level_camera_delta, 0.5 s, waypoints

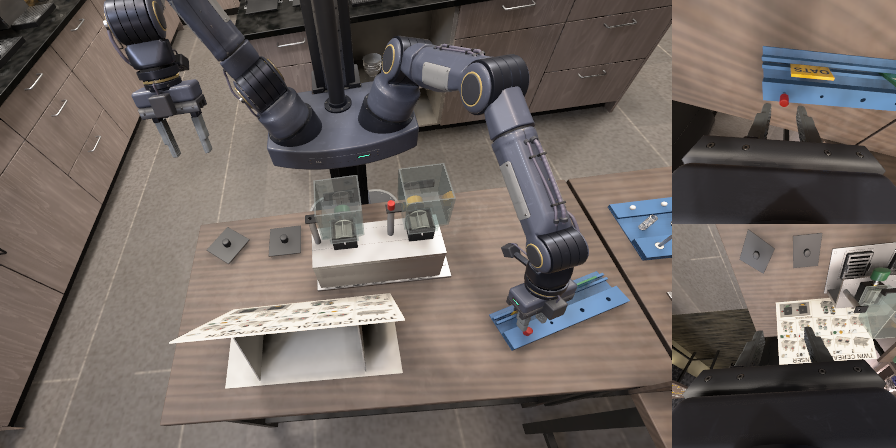R -351 430 498, 2 94 -34, 100 0 6, 56. L 325 745 219, 9 97 -24, 94 0 33, 35. Base. Camera 832, -11 83 55, 99 13 0

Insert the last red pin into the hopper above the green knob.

R500500500 L504537491499500500465 B500500500
